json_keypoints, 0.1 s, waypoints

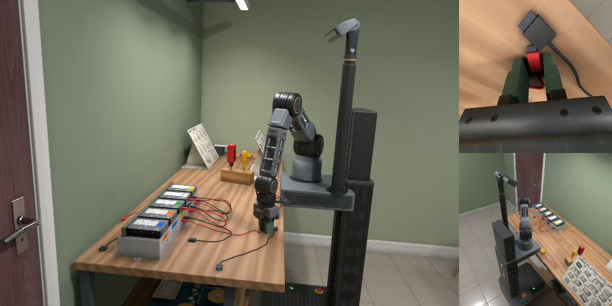R 233 323 13, -5 -5 -100, -73 68 0, 23. Base. Camera 216 1671 598, 13 -97 -20, -99 -14 3
{"arm": {"points": [239.1, 329.0, 133.0, 248.9, 308.1, 13.4, 217.8, 337.0, 13.3]}, "base": [0.0, 0.0, 0.000]}

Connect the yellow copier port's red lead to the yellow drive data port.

{"arm": {"points": [239.4, 329.2, 132.5, 240.9, 315.5, 12.9, 226.2, 329.2, 12.9]}}
